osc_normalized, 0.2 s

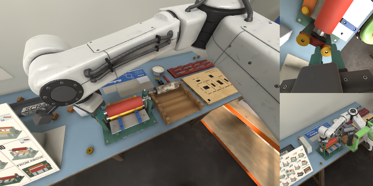R 724 238 159, 0 0 -100, -78 -63 0, 24. Base. Head -25 50. Camera 512 162 479, 58 -27 -76, -43 -91 0

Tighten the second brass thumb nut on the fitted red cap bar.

[0.000, 0.000, 0.000, 0.000, 0.000, 0.000, 0.23, 0.000, 0.000, 0.000, 0.000, 0.000]
